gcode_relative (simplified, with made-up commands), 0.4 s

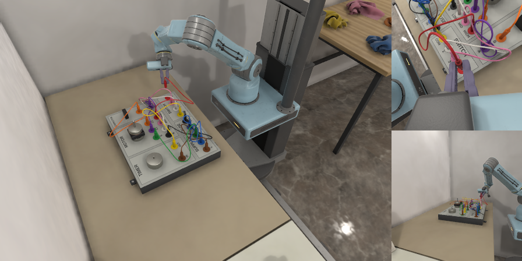R 429 -87 140, 31 70 -64, 92 -40 1, 10. Base. Camera 797 848 918, -32 -59 -74, -87 49 -2

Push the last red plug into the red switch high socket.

G91 G1 X-5.2 Y-1.1 Z-28.5 A5.8 B-2.0 C-5.9 S0.0
